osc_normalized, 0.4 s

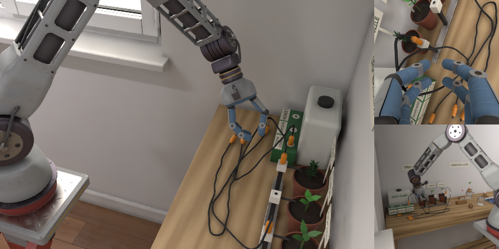R 596 -512 146, -31 -52 -80, -35 84 -42, 18, tips 18 -17 146, 18 17 147, -18 18 147, -18 -17 147. Base. Camera -199 -598 809, 73 25 -63, 33 -95 0

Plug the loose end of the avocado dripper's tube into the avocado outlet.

[0.464, 0.037, -0.074, 0.237, -0.640, -0.207, 0.71, 0.000, 0.000, 0.000, 0.000, 0.000, 0.000, 0.000, 0.000, 0.000, 0.000, 0.000, 0.000, 0.000, 0.000, 0.000]
